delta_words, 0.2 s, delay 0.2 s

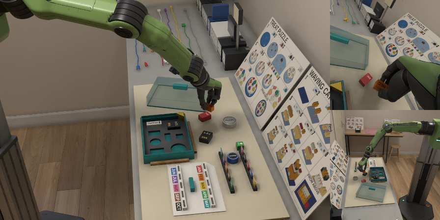R 109 857 1311, -1 100 0, 68 1 73, 15, tips 16 32 125, 24 61 125, 7 62 125, -10 43 56. Base. Camera 1789, -3 55 83, 100 5 0

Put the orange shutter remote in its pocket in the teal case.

R left 2 up 44 near 1 tipright 1 close 15t502515496i499492498m500494498r500500500 B500500500
